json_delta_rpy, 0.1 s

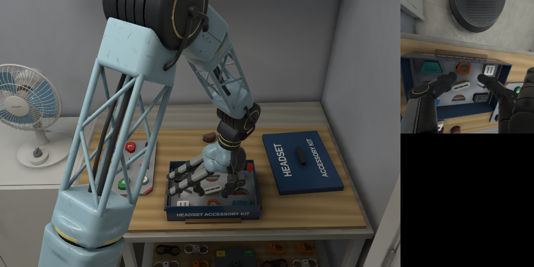R 457 -335 106, 2 23 -97, 12 96 23, 47, tips 0 -36 176, 30 125 157, 0 34 178, -30 125 157. Base. Camera -302 -151 943, 77 -15 -63, -22 -98 -3

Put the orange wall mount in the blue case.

{"arm": {"position": {"x": -0.4, "y": 0.0, "z": -6.2}, "grip": 0.30}}
